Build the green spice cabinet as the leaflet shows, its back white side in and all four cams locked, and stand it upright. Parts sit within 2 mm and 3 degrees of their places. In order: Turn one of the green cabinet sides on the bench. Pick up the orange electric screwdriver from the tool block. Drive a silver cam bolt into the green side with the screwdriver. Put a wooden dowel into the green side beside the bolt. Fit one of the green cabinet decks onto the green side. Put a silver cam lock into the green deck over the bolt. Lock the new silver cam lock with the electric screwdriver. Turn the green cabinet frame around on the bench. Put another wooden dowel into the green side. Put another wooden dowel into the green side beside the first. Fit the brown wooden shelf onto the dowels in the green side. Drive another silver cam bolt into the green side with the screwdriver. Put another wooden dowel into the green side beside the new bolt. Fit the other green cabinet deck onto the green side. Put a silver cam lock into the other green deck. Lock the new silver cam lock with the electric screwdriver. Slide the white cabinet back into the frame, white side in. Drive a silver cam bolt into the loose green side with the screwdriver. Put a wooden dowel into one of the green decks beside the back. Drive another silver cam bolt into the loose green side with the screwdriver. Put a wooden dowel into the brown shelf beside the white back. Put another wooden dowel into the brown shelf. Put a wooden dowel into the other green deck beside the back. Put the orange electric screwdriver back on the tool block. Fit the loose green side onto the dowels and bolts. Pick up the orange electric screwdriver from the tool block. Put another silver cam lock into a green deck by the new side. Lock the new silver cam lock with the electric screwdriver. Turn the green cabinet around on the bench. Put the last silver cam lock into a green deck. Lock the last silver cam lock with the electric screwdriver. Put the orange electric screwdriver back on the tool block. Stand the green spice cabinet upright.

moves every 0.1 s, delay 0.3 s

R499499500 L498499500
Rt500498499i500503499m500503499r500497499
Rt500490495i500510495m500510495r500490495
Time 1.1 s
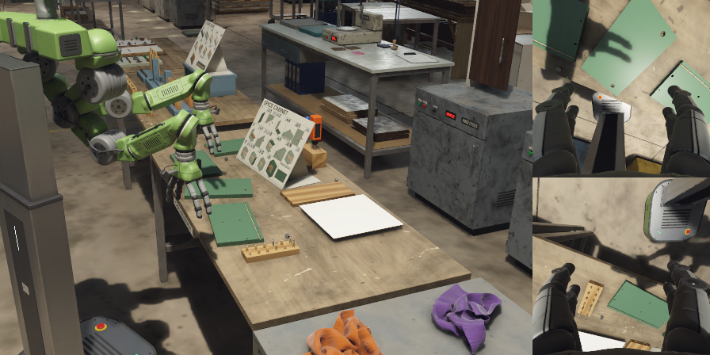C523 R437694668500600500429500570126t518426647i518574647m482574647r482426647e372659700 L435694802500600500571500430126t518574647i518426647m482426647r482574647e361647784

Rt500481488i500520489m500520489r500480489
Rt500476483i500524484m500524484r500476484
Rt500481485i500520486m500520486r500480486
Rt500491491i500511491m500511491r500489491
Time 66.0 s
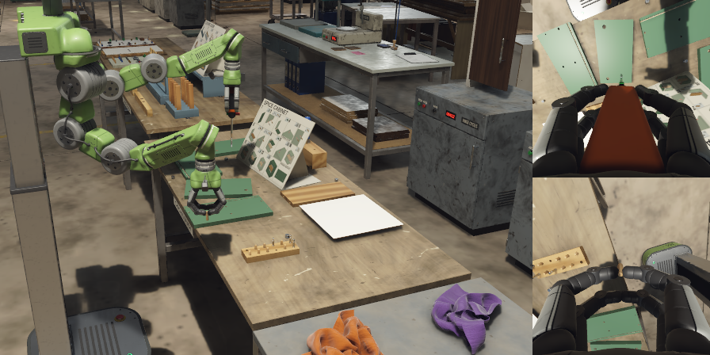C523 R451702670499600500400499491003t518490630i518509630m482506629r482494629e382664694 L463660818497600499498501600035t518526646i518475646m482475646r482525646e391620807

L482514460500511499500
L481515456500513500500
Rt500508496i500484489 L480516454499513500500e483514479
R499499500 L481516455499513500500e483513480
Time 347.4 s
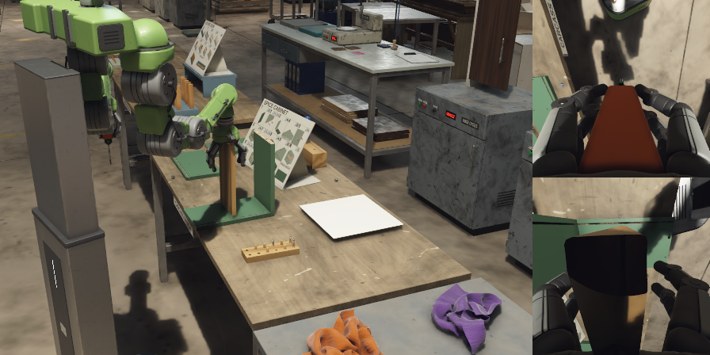C523 R461696757501600503409503460093t519445647i518554647m482554647r482446647e438641683 L342684808500600500403500475035t520525645i518474646m482475646r482526646e356649739

R497526499
R496525501
hold
R500525495
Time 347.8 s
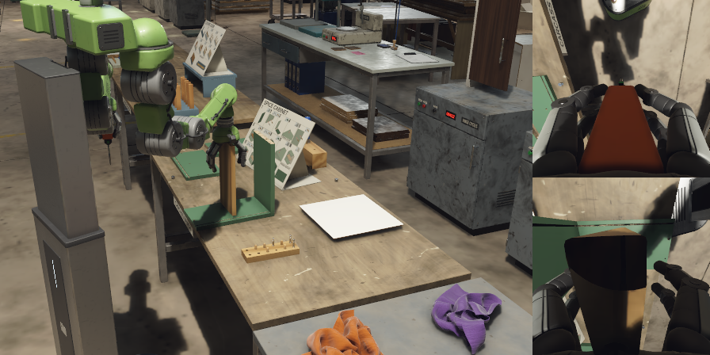C523 R461696757502600502408503460093t519445647i518554647m482554647r482446647e438641683 L342684809500600500403500475035t520525645i518474646m482475646r482526646e356649739

R502526490
R503526487
R502525489
R499525495
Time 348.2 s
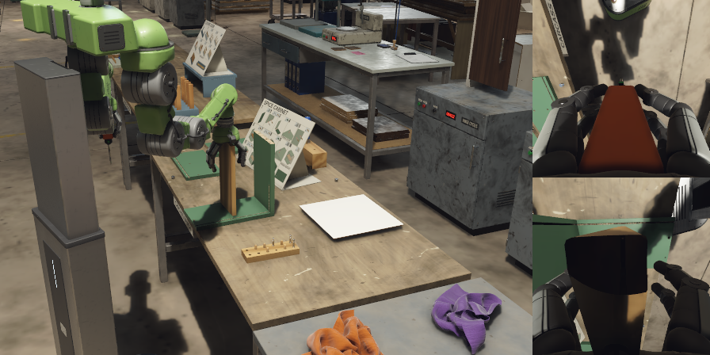C523 R461696757501600503409503460093t519445647i518554647m482554647r482446647e438641683 L342684808500600500403500475035t520525645i518474646m482475646r482526646e356649739

R498525499
R496525502
R496526500
R499526494
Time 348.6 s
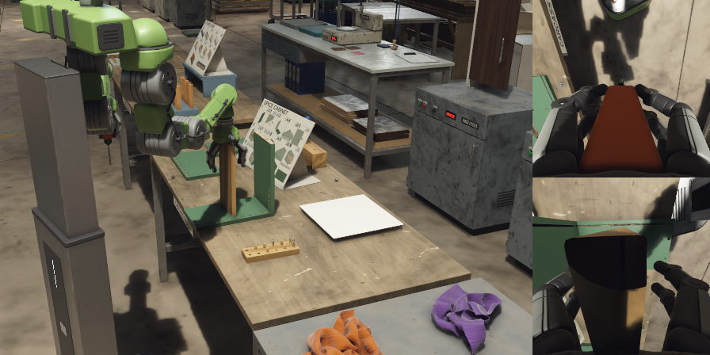C523 R461696757502600502408503460093t519445647i518554647m482554647r482446647e438641683 L342684809500600500403500475035t520525645i518474646m482475646r482526646e356649739

R502526490
R503525487
R502525489
R500526495
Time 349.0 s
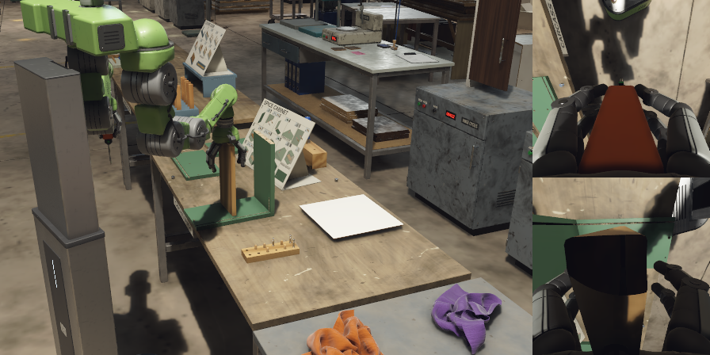C523 R461696757501600503409503460093t519445647i518554647m482554647r482446647e438641683 L342684808500600500403500475035t520525645i518474646m482475646r482526646e356649739

R498525499
R496525501
hold
R499525495
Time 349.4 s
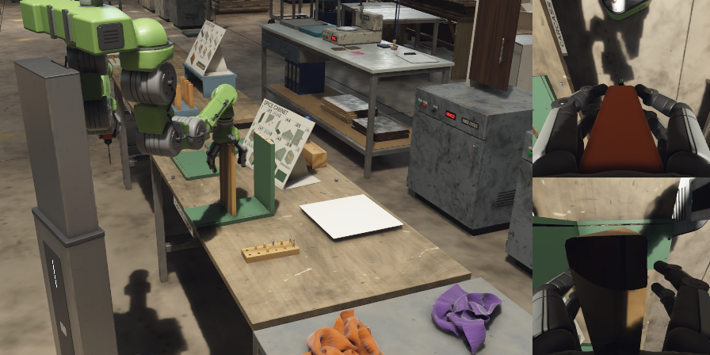C523 R461696757502600502408503460093t519445647i518554647m482554647r482446647e438642683 L342684809500600500403500475035t520525645i518474646m482475646r482526646e356649739

R501525490
R503526487
R502525489
R499525494
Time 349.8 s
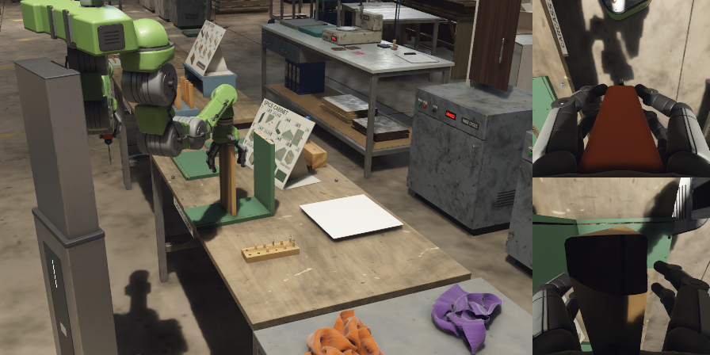C523 R461697757501600503409503460093t519445647i518554647m482554647r482446647e438641683 L342684809500600500403500475035t520525645i518474646m482475646r482526646e356649739

R498525499
R496526502
hold
R499525494
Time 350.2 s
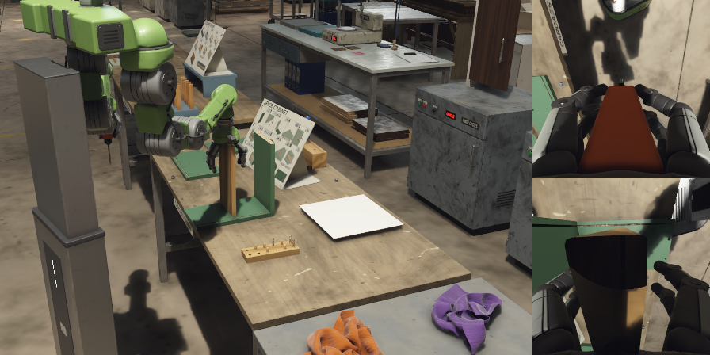C523 R461697757502600502408503460093t519445647i518554647m482554647r482446647e438642683 L342684809500600500403500475035t520525645i518474646m482475646r482526646e356649739

R502525490
R503526487
hold
R499525494
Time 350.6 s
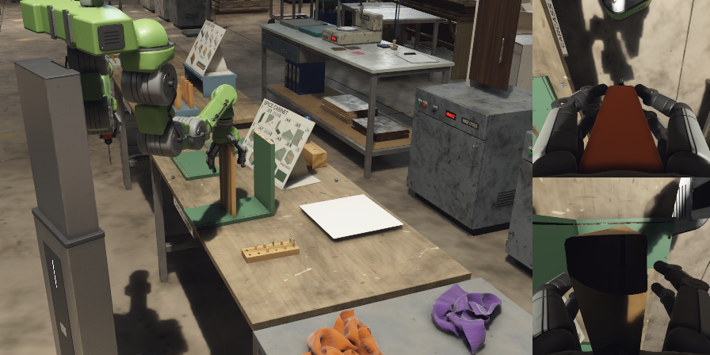C523 R461697757501600503409502460093t519445647i518554647m482554647r482446647e438642683 L342684809500600500403500475035t520525645i518474646m482475646r482526646e356649739

R499525497
R499526496
hold
hold
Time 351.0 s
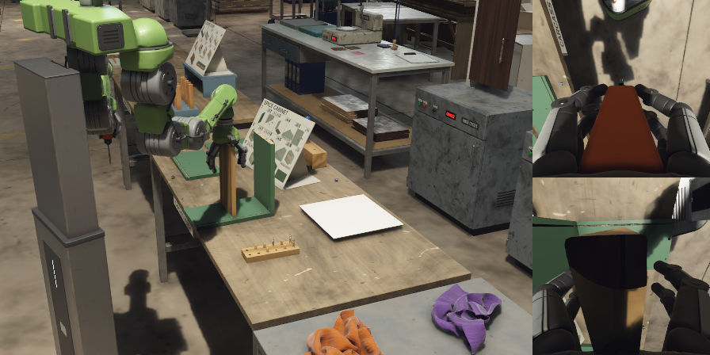C523 R461697757502600502408502460093t519445647i518554647m482554647r482446647e438642683 L342684809500600500403500475035t520525645i518474646m482475646r482526646e356649739

R499526495
R498526498
R497526501
R498525497
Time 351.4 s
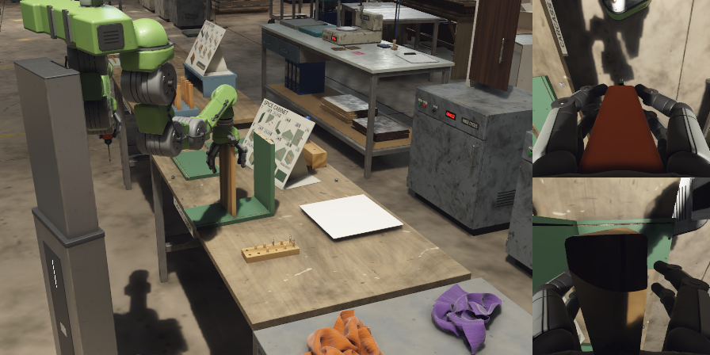C523 R461697757502600503408503460093t519445647i518554647m482554647r482446647e438642683 L342684809500600500403500475035t520525645i518474646m482475646r482526646e356649739

R501525491
R503526488
R503525487
R500526491
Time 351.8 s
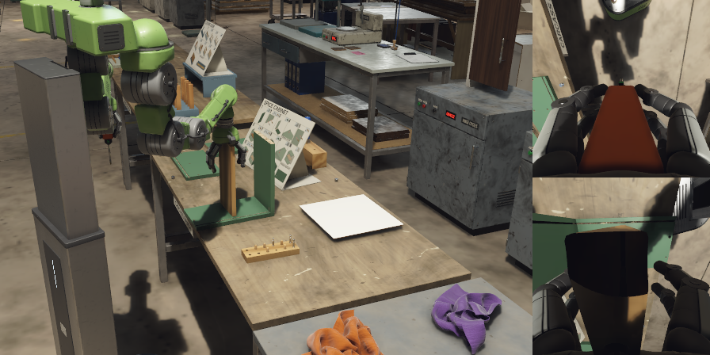C523 R461697757501600503408502460093t519445647i518554647m482554647r482446647e438642683 L342684808500600500403500475035t520525645i518474646m482475646r482526646e356649739

R498526496
R497526500
R496526502
R498526497
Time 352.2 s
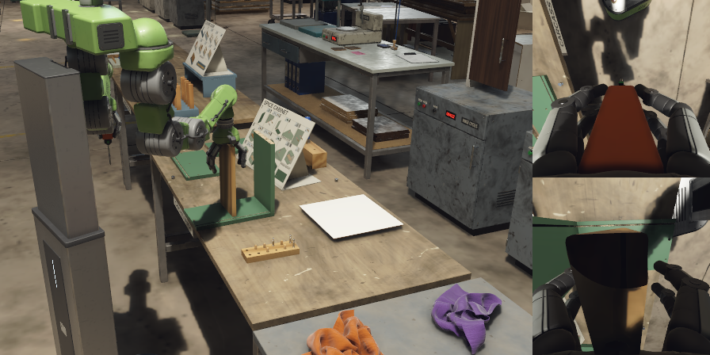C523 R461697757502600502408503460093t519445647i518554647m482554647r482446647e438642682 L342684809500600500403500475035t520525645i518474646m482475646r482526646e356649739

R500526492
R502526488
R503526486
R501526491
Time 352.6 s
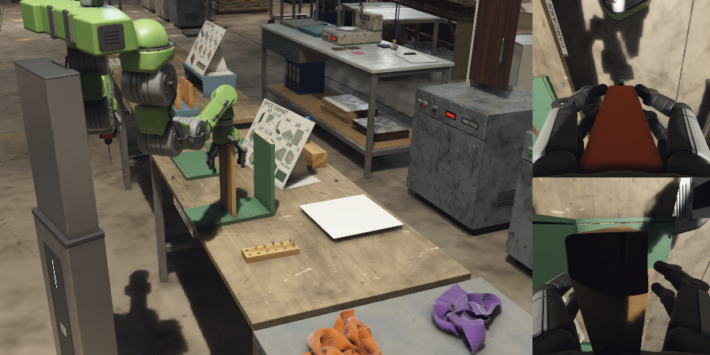C523 R461697757501600503408503460093t519445647i518554647m482554647r482446647e438642684 L342684808500600500403500475035t520525645i518474646m482475646r482526646e356649739

R499526496
R497526500
R496526502
R498526497
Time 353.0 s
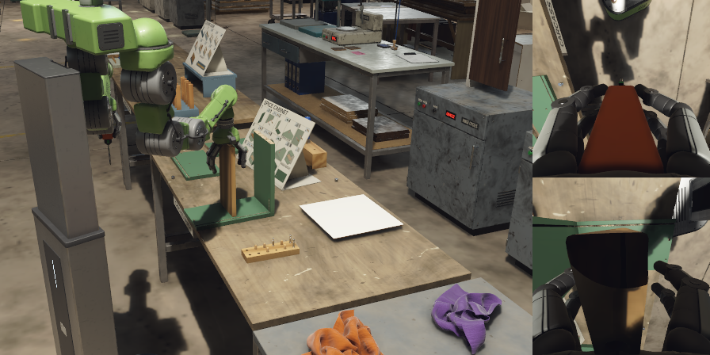C523 R461697757502600502408503460093t519445647i518554647m482554647r482446647e438642683 L342684809500600500403500475035t520525645i518474646m482475646r482526646e356649739

R500526492
R502526488
R503526486
R501526491
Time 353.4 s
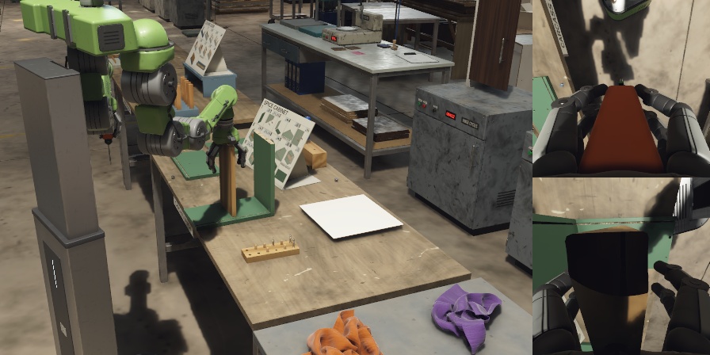C523 R461697757501600503408503460093t519445647i518554647m482554647r482446647e438642684 L342684808500600500403500475035t520525645i518474646m482475646r482526646e356649739

R499526496
hold
R499525495
hold
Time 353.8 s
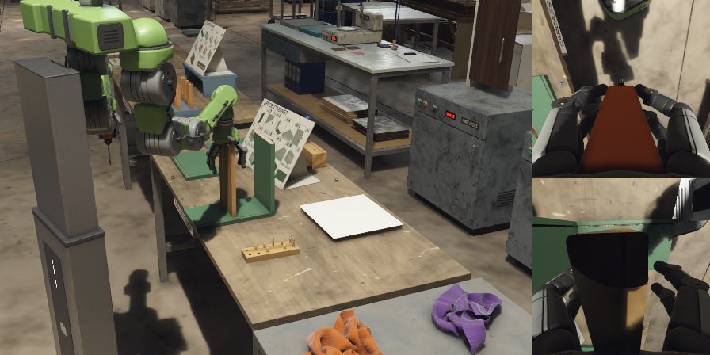C523 R461697757502600502408503460093t519445647i518554647m482554647r482446647e438642683 L342684809500600500403500475035t520525645i518474646m482475646r482526646e356649739

hold
hold
hold
R501508498499500501500
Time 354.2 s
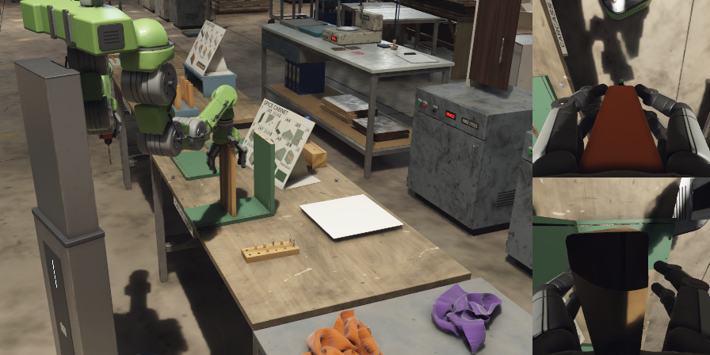C523 R461697757502600503408503460093t519445647i518554647m482554647r482446647e438642683 L342684809500600500403500475035t520525645i518474646m482475646r482526646e356649739

R499510495498500501500
R499499495498500501500
R499482493
R500464495498500501500
R499453495
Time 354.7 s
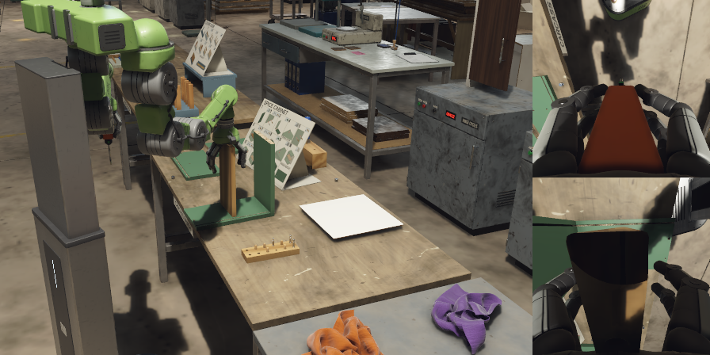C523 R461697757501600502408502460093t519445647i518554647m482554647r482446647e438642683 L342684809500600500403500475035t520525645i518474646m482475646r482526646e356649739

R498455495499500501500
R498462496
R500472498
R500484498498500500500
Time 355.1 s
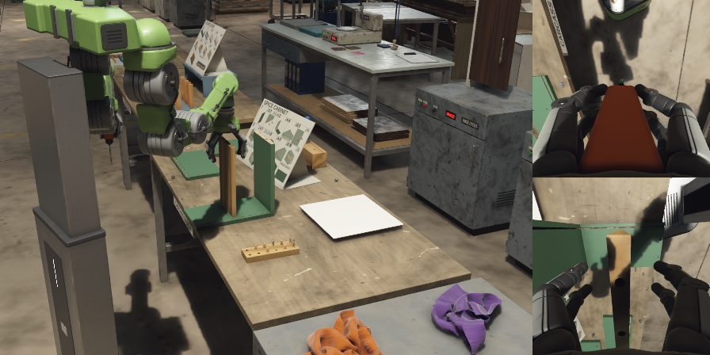C523 R461684755500600499408500460093t519445647i518554647m482554647r482446647e438636683 L343684810500600500403500475035t520525645i518474646m482475646r482526646e356649738

R500493499
R500498499
hold
hold
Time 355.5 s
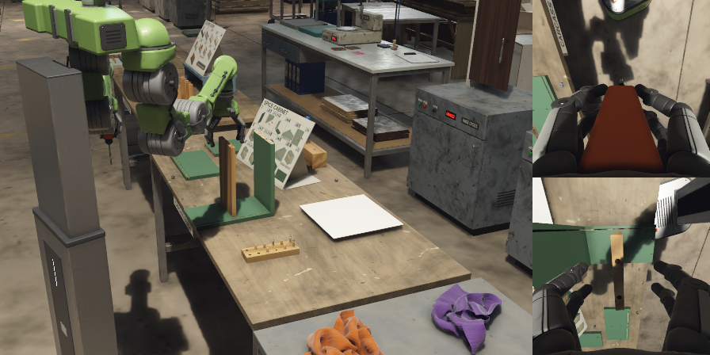C523 R461672755499600498408498460093t519445647i518554647m482554647r482446647e439628684 L343684810500600500403500475035t520525645i518474646m482475646r482526646e356649739

hold
hold
R500500498
hold
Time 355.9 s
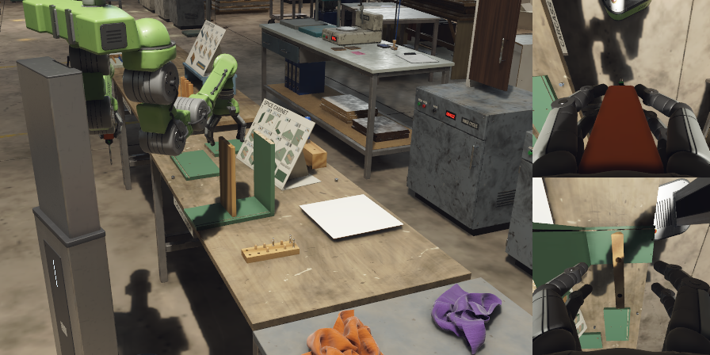C523 R461671755499600497408498460093t519445647i518554647m482554647r482446647e439627685 L343684810500600500403500475035t520525645i518474646m482475646r482526646e356649738

R500500498
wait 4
R500500498
hold
hold
R503501493501501500500
R508502486501503500500
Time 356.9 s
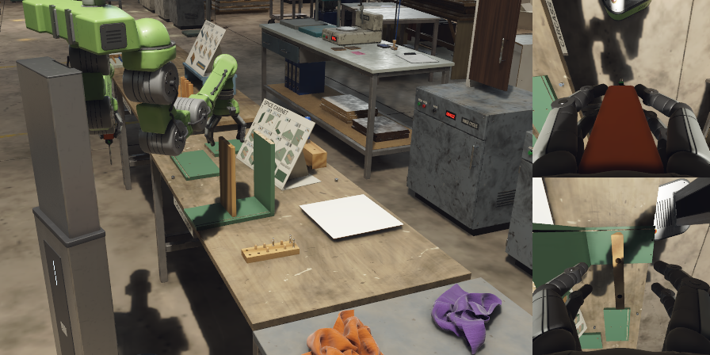C523 R461671755499600497408498460093t519445647i518554647m482554647r482446647e439627685 L343684810500600500403500475035t520525645i518474646m482475646r482526646e356649738

R515504476500505500500
R522507467500508500500
R526509460501510500500
R528509457500510500500
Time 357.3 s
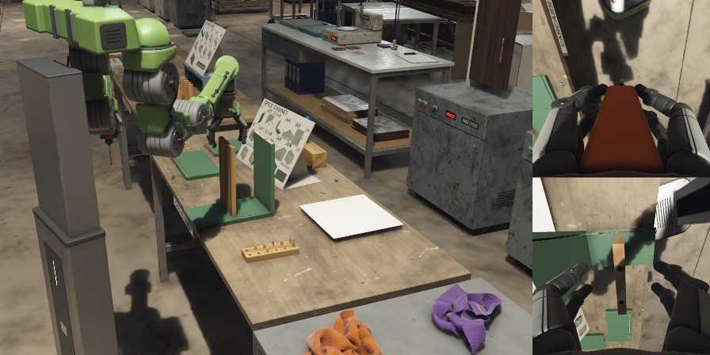C523 R463672751499600498407498463093t519445647i518554647m482554647r482446647e439629682 L343685810500600500403500475035t520525645i518474646m482475646r482526646e356649738

R529510456500511500500
R530510456500511499500
R530510456500511499500
R530510456500511500500
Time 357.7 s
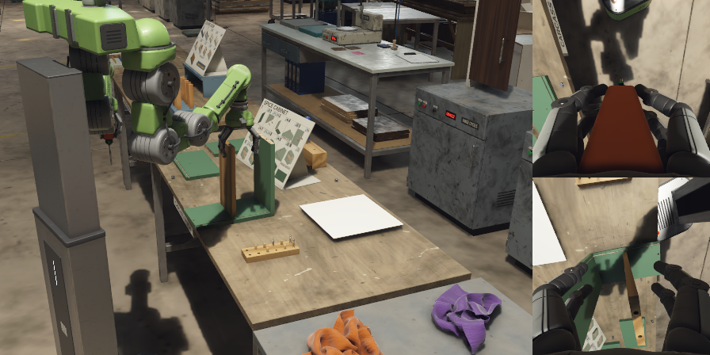C523 R475676734499600499403499477093t519445647i518554647m482554647r482446647e441634670 L343684809500600500403500475035t520525645i518474646m482475646r482526646e356649738

R530511455500511500500e501505478
R529511456499511499500
R527509459499510499500
R524508464500508499500
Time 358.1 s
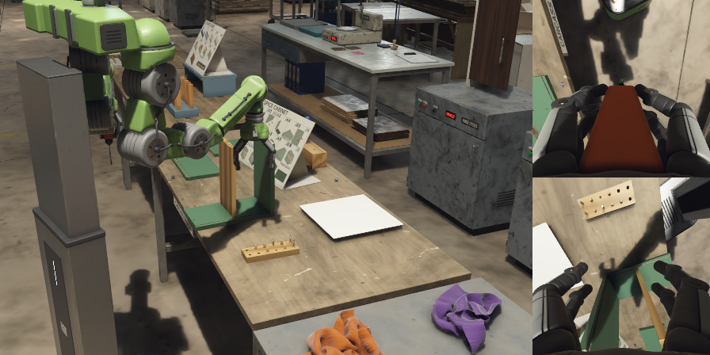C523 R488681715499600501400499494093t519445647i518554647m482554647r482446647e442639659 L343685810500600500403500475035t520525645i518474646m482475646r482526646e356649739

R517506474500506499500
R510503484500504500500
R504501492
R501500497
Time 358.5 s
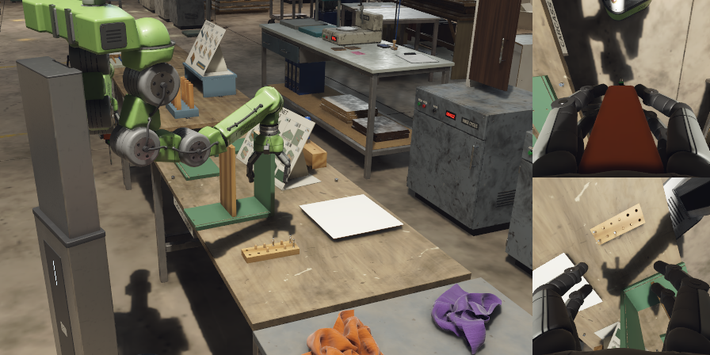C523 R499685699500600501400500508093t519445647i518554647m482554647r482446647e442641651 L343684809500600500403500475035t520525645i518474646m482475646r482526646e356649739

hold
hold
B499499500
B496493500
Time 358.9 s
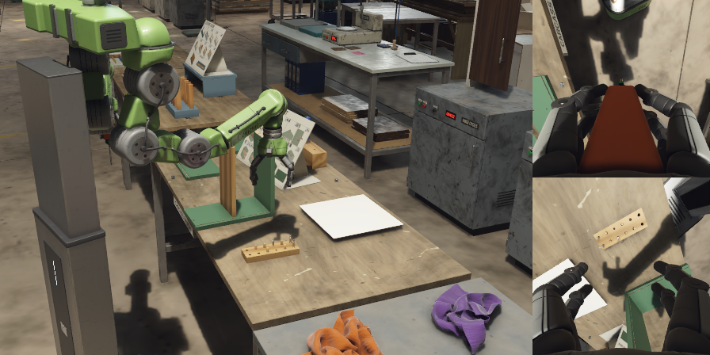C523 R501685696500600501401499510093t519445647i518554647m482554647r482446647e442642649 L343684810500600500403500475035t520525645i518474646m482475646r482526646e356649739

B490482500
B482470500
B476460500
B472453500
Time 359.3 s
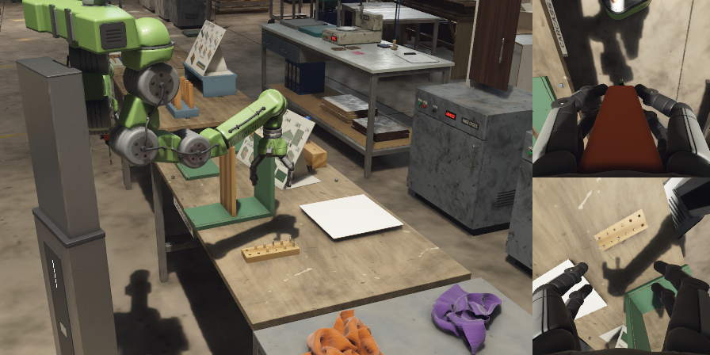C523 R501686695500600500401500510093t519445647i518554647m482554647r482446647e442642648 L343685808500600499403500475035t520525645i518474646m482475646r482526646e357649737

B470450500
B470450499
R499500503 B473455499
B477462500
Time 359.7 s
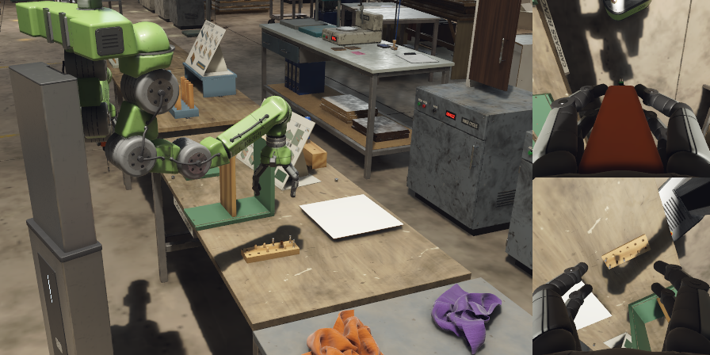C523 R504685672500600501401500510093t519445647i518554647m482554647r482446647e445642629 L346684786500600500403500475035t520525645i518474646m482475646r482526646e359649718

B483473501
B490484500
hold
hold
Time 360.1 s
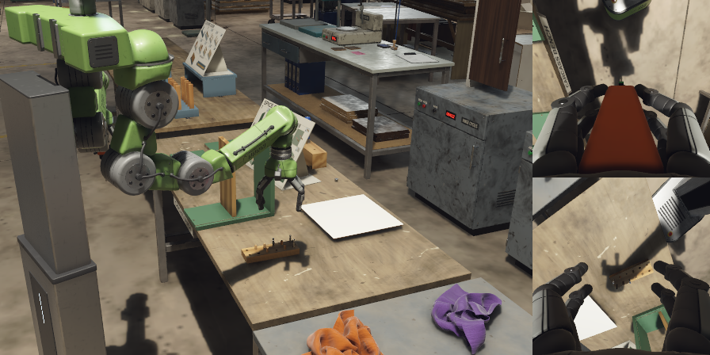C523 R507685649500600501401499510093t519445647i518554647m482554647r482446647e448642606 L349684763500600500403500476035t520525645i518474646m482475646r482526646e362649695

hold
hold
hold
hold
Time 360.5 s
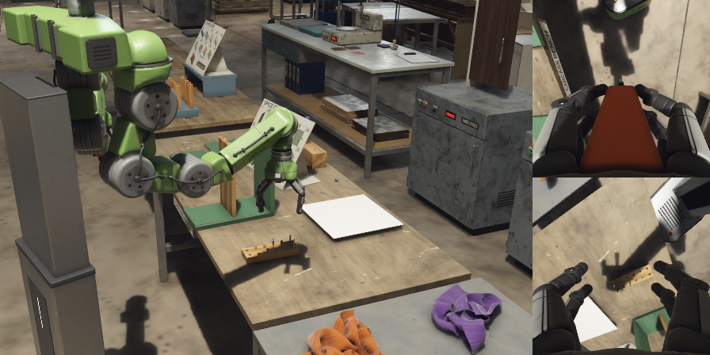C523 R507685648500600501401500510093t519445647i518554647m482554647r482446647e448642601 L349684761500600500403500476035t520525645i518474646m482475646r482526646e362649691

hold
hold
hold
hold
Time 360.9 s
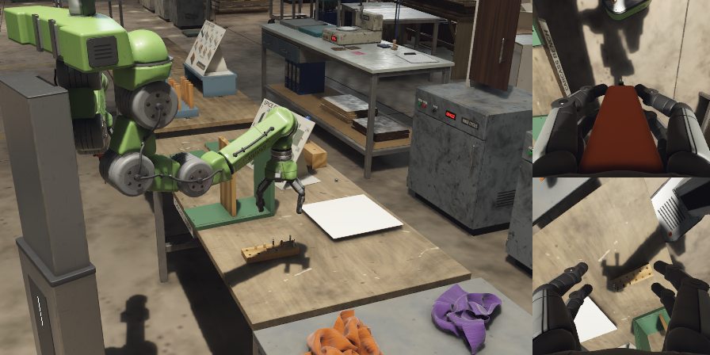C523 R507686648500600501401500510093t519445647i518554647m482554647r482446647e448642601 L349684761500600500403500475035t520525645i518474646m482475646r482526646e362649690

hold
hold
hold
hold
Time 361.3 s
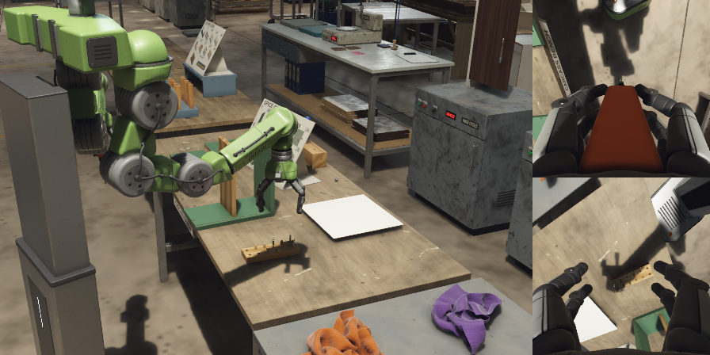C523 R507686648500600501401500510093t519445647i518554647m482554647r482446647e448642601 L349685762500600500403500476035t520525645i518474646m482475646r482526646e362649691

hold
hold
hold
hold
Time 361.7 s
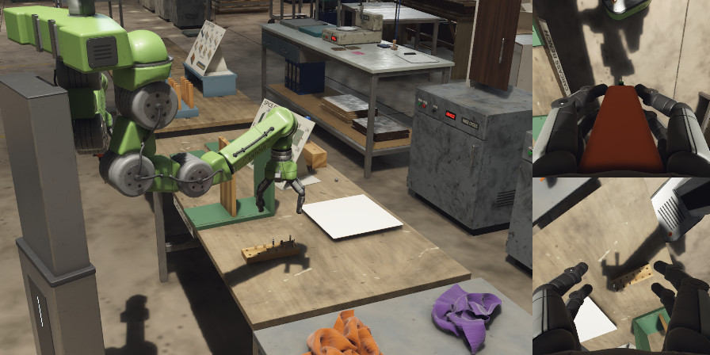C523 R507686648500600501401500510093t519445647i518554647m482554647r482446647e448642601 L349684761500600500403500475035t520525645i518474646m482475646r482526646e362649690

L506498497500504500500
L515498494500510500500e505496493
L528499491500519500500
L540501489500526500500
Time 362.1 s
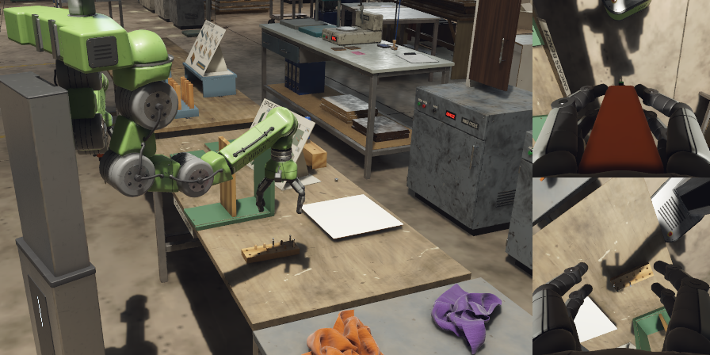C523 R507686648500600501401500510093t519445647i518554647m482554647r482446647e448642601 L349685761500600500403500476035t520525645i518474646m482475646r482526646e362649691

L545501488500529500500
L546500488499530500500
L545501488499531499500
L544501487500530499500
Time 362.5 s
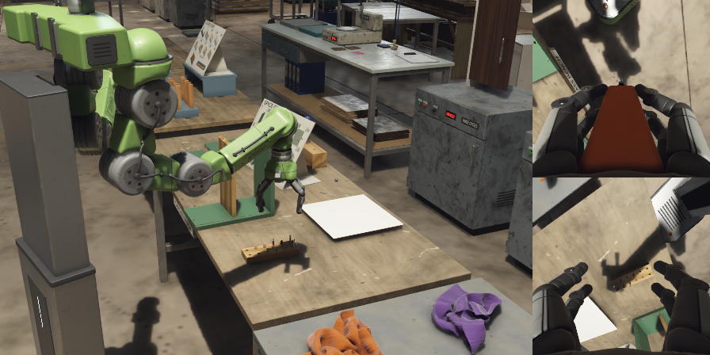C523 R507686648500600501401500510093t519445647i518554647m482554647r482446647e448641601 L363685758499600500400499508035t520525645i518474646m482475646r482526646e366648686

L544501487500530499500
L543501487499530499500
L543500486499530499500
L543501485500530499500
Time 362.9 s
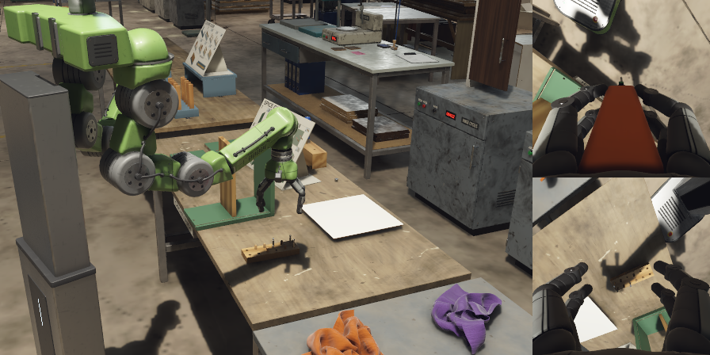C523 R507686648500600501401500510093t519445647i518554647m482554647r482446647e448641601 L383686753499600499414499552035t520525645i518474646m482475646r482526646e370648681

L543501485500530499500
L542500485499530499500
L541500485499530499500
L540501484500530499500
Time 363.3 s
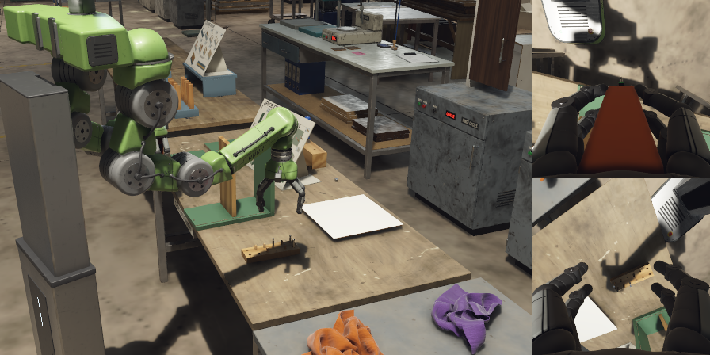C523 R507686648500600501401500510093t519445647i518554647m482554647r482446647e448641601 L402688747498600499447500585035t520525645i518474646m482475646r482526646e374647680

L540501483500530499500
L539500482500530499500
L538500482500529499500
L537501482499529499500
